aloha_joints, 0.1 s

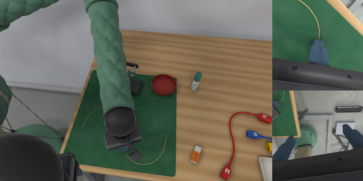R joints -8 125 22 117 126 -84 35, 585 -420 299, 0 0 -100, 0 -100 0, 110. L joints 113 4 -116 97 111 -65 6, 671 -212 12, 0 0 -100, -98 -22 0, 0. Torso joints 479. Camera 696 -468 702, 4 59 -80, 100 -8 -1
[1.973, 0.066, -2.018, 1.699, 1.942, -1.129, 0.113, 0.00, -0.139, 2.186, 0.392, 2.046, 2.201, -1.466, 0.610, 1.00, 0.479]

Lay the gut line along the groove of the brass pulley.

[1.977, 0.069, -2.015, 1.703, 1.946, -1.132, 0.121, 0.00, -0.139, 2.186, 0.392, 2.047, 2.201, -1.466, 0.610, 1.00, 0.480]
